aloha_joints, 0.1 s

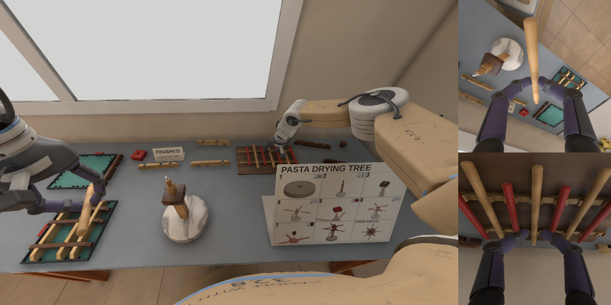R joints 89 33 -121 62 -46 -4 49, 565 -400 59, 36 -10 -93, 27 96 0, 19, tips 0 -18 146, 0 17 146. L joints 142 27 -112 121 -69 40 114, 311 199 336, 0 0 -100, -37 93 0, 6, tips 0 12 145, 0 -11 146. Torso joints 524. Base. Camera 98 -25 615, 67 -21 -72, -29 -96 0
[2.484, 0.469, -1.955, 2.107, -1.204, 0.703, 1.991, 0.05, 0.000, 0.012, 0.145, 0.000, -0.011, 0.146, 1.553, 0.584, -2.113, 1.074, -0.795, -0.063, 0.851, 0.15, 0.000, -0.018, 0.146, 0.000, 0.017, 0.146, 0.524, 0.000, 0.000, 0.000]

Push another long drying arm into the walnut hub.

[2.484, 0.469, -1.955, 2.107, -1.204, 0.703, 1.991, 0.00, 0.000, -0.005, 0.136, 0.000, 0.015, 0.132, 1.541, 0.582, -2.112, 1.068, -0.785, -0.066, 0.849, 0.15, 0.000, -0.018, 0.146, 0.000, 0.018, 0.146, 0.524, 0.000, 0.000, 0.000]
